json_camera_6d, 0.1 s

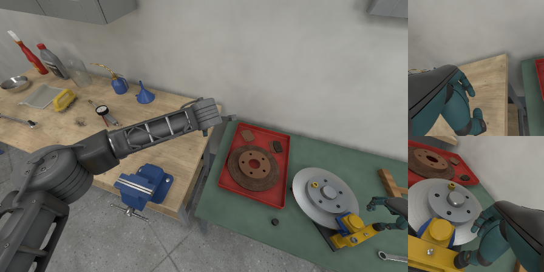R 622 285 592, 0 61 79, -17 -78 60, 37, tips 17 20 124, 24 71 125, 6 72 125, -10 40 66. L -4 -30 667, 0 58 81, 23 79 -57, 14, tips 17 -26 107, 17 -68 108, 6 -43 74, -10 -41 66. Base. Camera 780, 0 -61 -79
{"right": {"position": [0.622, 0.285, 0.592], "rotation": [-0.985, 0.139, -0.104, -0.174, -0.781, 0.599], "gripper": 0.037, "thumb": [0.017, 0.020, 0.124], "index": [0.024, 0.071, 0.125], "middle": [0.006, 0.072, 0.125], "ring": [-0.010, 0.040, 0.066]}, "left": {"position": [-0.004, -0.030, 0.667], "rotation": [0.974, -0.185, 0.134, 0.228, 0.792, -0.566], "gripper": 0.014, "thumb": [0.017, -0.026, 0.107], "index": [0.017, -0.068, 0.108], "middle": [0.006, -0.043, 0.074], "ring": [-0.010, -0.041, 0.066]}, "base": [0.000, 0.000, 0.000]}

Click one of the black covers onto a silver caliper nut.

{"right": {"position": [0.620, 0.295, 0.600], "rotation": [-0.985, 0.139, -0.106, -0.175, -0.784, 0.596], "gripper": 0.034, "thumb": [0.013, 0.023, 0.124], "index": [0.024, 0.071, 0.125], "middle": [0.006, 0.072, 0.125], "ring": [-0.010, 0.040, 0.065]}, "left": {"position": [-0.006, -0.030, 0.667], "rotation": [0.974, -0.184, 0.135, 0.228, 0.792, -0.567], "gripper": 0.015, "thumb": [0.017, -0.026, 0.106], "index": [0.017, -0.068, 0.108], "middle": [0.007, -0.043, 0.074], "ring": [-0.010, -0.041, 0.066]}, "base": [0.000, 0.000, 0.000]}
